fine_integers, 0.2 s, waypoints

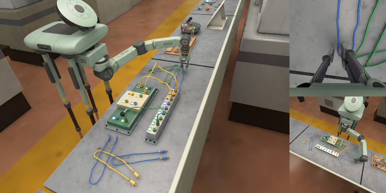R 714 400 31, 0 0 -100, -98 -18 0, 20. Base. Camera 1076 -946 893, -38 68 -63, 90 42 -9
71367,39985,3089,-24096,20143,48,1995,0,0,0

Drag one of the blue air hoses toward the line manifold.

71368,39985,1989,-24085,20129,-6,1997,-14,18,-7
